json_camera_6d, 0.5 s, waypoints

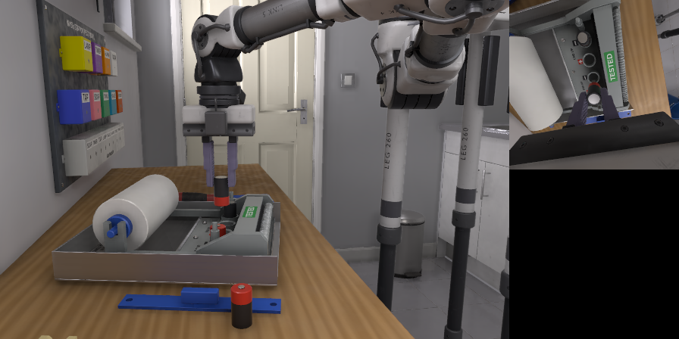R -55 15 693, 1 98 19, 100 0 -7, 24. Base. Camera 278, -1 -98 -19
{"arm": {"position": [-0.055, 0.015, 0.693], "rotation": [0.072, -0.193, 0.979, 0.997, 0.005, -0.072], "gripper": 0.024}, "base": [0.000, 0.000, 0.000]}

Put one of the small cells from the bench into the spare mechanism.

{"arm": {"position": [-0.055, 0.046, 0.705], "rotation": [0.073, -0.196, 0.978, 0.997, 0.007, -0.073], "gripper": 0.017}, "base": [0.000, 0.000, 0.000]}
